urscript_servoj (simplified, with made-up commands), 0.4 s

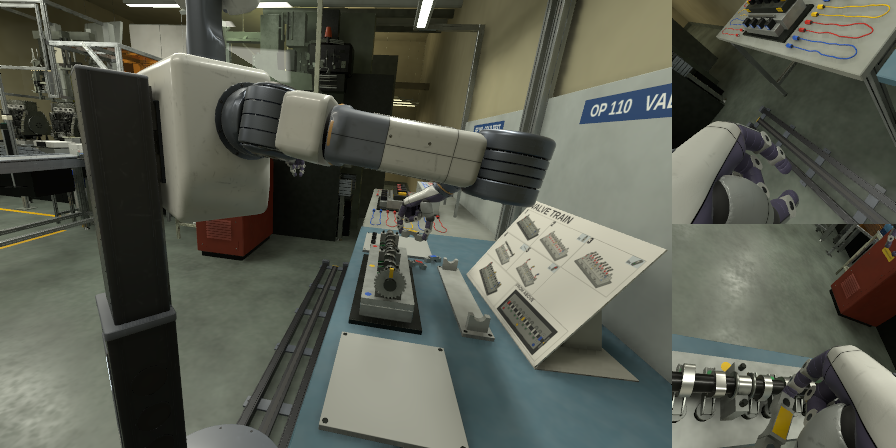R joints 78 56 -84 94 117 -70 -67, 509 -213 1030, 1 0 -100, -13 99 0, 36, tips 15 12 124, 15 81 125, 7 45 63, -10 43 56, -22 41 51. L joints 75 78 -70 110 60 -72 52, 545 420 1103, 0 0 -100, -95 -30 0, 0, tips 16 -48 121, 21 -80 125, 6 -43 74, -10 -40 66, -22 -39 59. Torso joints 782. Base. Camera -187 -659 1270, 65 71 -28, 75 -66 7
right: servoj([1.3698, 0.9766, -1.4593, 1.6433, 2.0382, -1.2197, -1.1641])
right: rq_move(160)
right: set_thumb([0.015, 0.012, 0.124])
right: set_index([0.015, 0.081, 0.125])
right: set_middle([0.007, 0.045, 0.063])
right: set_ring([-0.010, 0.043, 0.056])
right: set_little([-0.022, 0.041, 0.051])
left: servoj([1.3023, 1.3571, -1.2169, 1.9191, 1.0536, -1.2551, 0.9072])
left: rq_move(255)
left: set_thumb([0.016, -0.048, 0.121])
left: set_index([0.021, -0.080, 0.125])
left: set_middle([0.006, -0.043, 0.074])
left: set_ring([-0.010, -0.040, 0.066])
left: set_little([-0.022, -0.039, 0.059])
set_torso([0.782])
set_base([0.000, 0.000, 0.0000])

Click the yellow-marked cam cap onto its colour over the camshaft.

right: servoj([1.3623, 0.8664, -1.4632, 1.6548, 2.0697, -1.4100, -1.4260])
right: rq_move(201)
right: set_thumb([0.017, 0.037, 0.120])
right: set_index([0.018, 0.057, 0.121])
right: set_ring([-0.010, 0.044, 0.056])
right: set_little([-0.021, 0.041, 0.051])
left: set_index([0.021, -0.081, 0.125])
left: set_middle([0.006, -0.043, 0.075])
left: set_little([-0.021, -0.039, 0.059])
set_base([0.000, 0.000, 0.0001])
